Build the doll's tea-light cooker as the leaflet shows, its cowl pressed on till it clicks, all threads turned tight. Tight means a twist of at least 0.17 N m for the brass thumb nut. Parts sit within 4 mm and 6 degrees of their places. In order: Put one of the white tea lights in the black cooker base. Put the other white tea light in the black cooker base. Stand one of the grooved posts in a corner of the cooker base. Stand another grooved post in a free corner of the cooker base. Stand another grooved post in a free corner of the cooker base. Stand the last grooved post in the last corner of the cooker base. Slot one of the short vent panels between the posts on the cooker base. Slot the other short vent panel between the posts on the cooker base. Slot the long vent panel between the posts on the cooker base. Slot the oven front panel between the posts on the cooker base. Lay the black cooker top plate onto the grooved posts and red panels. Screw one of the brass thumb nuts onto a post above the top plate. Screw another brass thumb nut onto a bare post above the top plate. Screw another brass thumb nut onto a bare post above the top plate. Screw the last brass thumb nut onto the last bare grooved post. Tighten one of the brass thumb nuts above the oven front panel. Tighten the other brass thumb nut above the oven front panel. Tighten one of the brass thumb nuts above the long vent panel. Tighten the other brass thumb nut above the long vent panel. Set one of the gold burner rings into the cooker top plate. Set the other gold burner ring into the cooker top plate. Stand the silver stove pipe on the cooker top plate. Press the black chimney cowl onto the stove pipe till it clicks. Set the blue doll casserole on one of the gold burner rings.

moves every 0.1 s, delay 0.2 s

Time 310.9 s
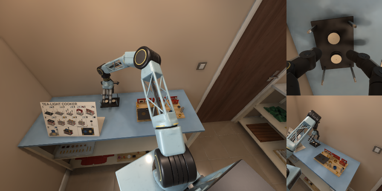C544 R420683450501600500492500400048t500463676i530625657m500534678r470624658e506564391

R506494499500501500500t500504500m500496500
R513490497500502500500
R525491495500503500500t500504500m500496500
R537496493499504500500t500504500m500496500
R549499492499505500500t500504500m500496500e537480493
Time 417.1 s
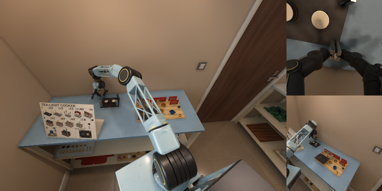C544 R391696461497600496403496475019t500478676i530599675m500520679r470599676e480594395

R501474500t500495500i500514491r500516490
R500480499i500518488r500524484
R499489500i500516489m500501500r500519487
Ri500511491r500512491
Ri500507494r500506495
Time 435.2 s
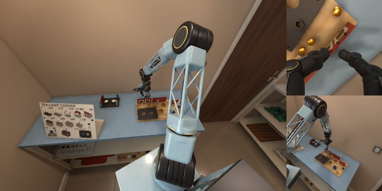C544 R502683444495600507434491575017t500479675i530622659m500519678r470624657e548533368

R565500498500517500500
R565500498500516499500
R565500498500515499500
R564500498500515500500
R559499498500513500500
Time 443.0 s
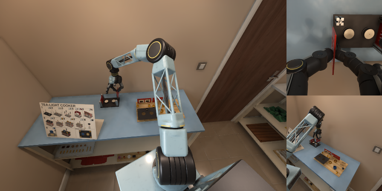C544 R435672453494600499400494494000t500487675i530594677m500508677r470597676e523553387

R498506500
R499503500
hold
hold
hold
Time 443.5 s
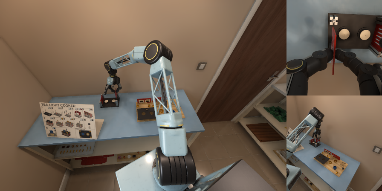C544 R431675453493600500401493492000t500487675i530594677m500508677r470597676e519556389

R500500499500499500500
R500500497500499501500
R500501496500499501500
R500500496500499501500
hold
R500501500
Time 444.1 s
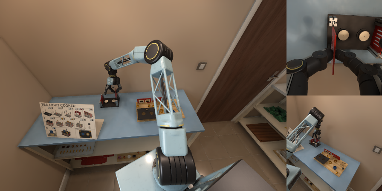C544 R431675452492600500401492491000t500487675i530594677m500508677r470597676e520556389

R500504500
R500506500
R500507500
R500506500
R500505500
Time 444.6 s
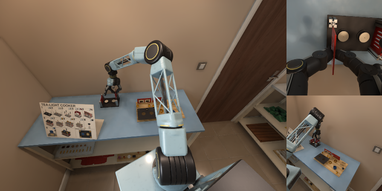C544 R431677451492600500401492490000t500487675i530594677m500508677r470597676e520556389

R500504500
R500504500
R500503500
R500502500
hold
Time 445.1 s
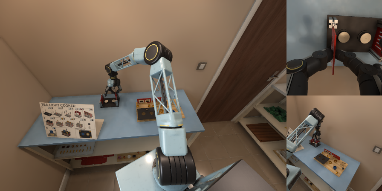C544 R431680451492600500401492490000t500487675i530594677m500508677r470597676e519558390

hold
hold
R501505499
R501511500
R500517500t500512495m500482492
R499520500
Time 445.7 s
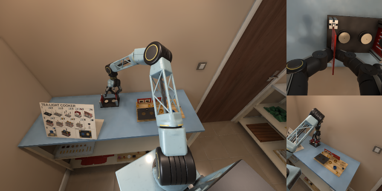C544 R431681451492600500401492490000t500487675i530594677m500508677r470597676e519558390

R500521500
R501520500e500511506
R501518500e501510506
R500516500
R500510500
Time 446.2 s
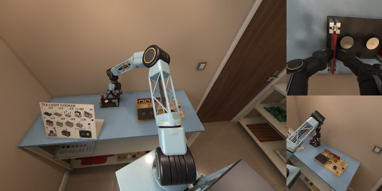C544 R431690451492600500401492490000t500488675i530594677m500508678r470597676e518563393

R500507499
R500504500
R500502500
hold
hold
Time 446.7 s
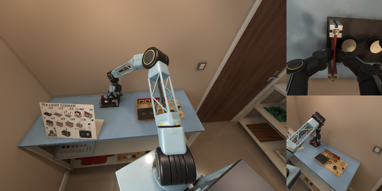C544 R431696451492600500401492490000t500488675i530594677m500508678r470597676e517566394

R500500500t500509496m500486494
Rt500503499m500495498
Rt500499500m500501500
R500499500
R500494500t500499500
R500487500t500499500m500500499
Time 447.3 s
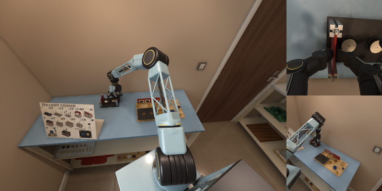C544 R431696451492600500401492490000t500487675i530594677m500509678r470597676e517566395

R500479499t500497500m500503500
R500474499t500493500i500510495m500509500r500509495
R500475500t500493500i500517491r500516490
R500481500t500496500i500521487r500516490
R500490500t500499500i500518487m500502500r500516489
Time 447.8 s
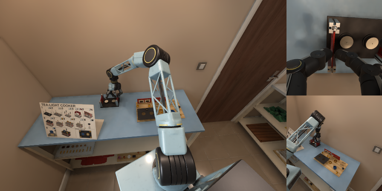C544 R431689451492600500401492490007t500483675i530597676m500513678r470599675e518562392

R500496500i500512491r500513491
Ri500508493r500509493
Ri500504496r500505496
R502500500i500502498
R508500500500498500500i500503497
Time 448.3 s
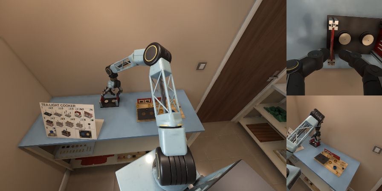C544 R431683451492600500401492490016t500479676i530622660m500519678r470622660e519559391

R517500500500495500500i500503497
R528500500500492500500i500505496e525498500
R537500500500489500500i500505496
R545500501500486500500
R550500501499483500500i500503497
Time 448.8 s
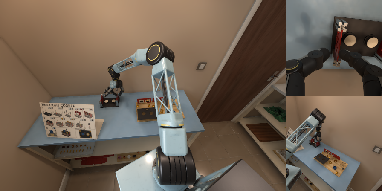C544 R437683451492600500402492483016t500479676i530620661m500519678r470624657e524558391

R552500500499480500500
R553500500499478500500e544501497
R553500501500478499500e544502496
R554501501500477499500
R553501500499476499500
